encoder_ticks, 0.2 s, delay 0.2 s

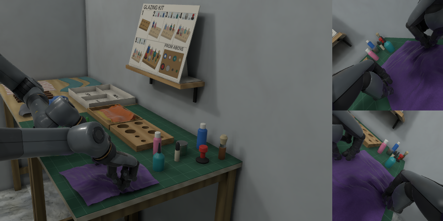R joints -37 70 0 128 32 -36 35, 415 -389 24, 5 1 -100, 99 10 5, 0, tips 17 38 121, 23 46 123, 6 37 119, -14 43 57. L joints 47 1 -83 91 4 -87 86, 420 -214 23, 6 0 -100, -97 22 -6, 6, tips 17 -36 124, 25 -59 126, 6 -58 125, -13 -41 63. Torso joints 651. Base. Camera 49 -1109 531, 55 77 -32, 82 -57 5
1626,2842,2043,3507,2418,1640,2448,0,17,38,121,23,46,123,6,37,119,-14,43,57,2579,2063,1108,3083,2097,1060,3021,6,17,-36,124,25,-59,126,6,-58,125,-13,-41,63,651,0,0,2048

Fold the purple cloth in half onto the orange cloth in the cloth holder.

1625,2844,2047,3510,2422,1638,2449,0,22,67,106,22,31,114,6,34,114,-13,42,57,2573,2058,1112,3086,2105,1049,3021,55,17,-11,124,27,-82,125,6,-82,125,-13,-40,66,651,0,0,2048
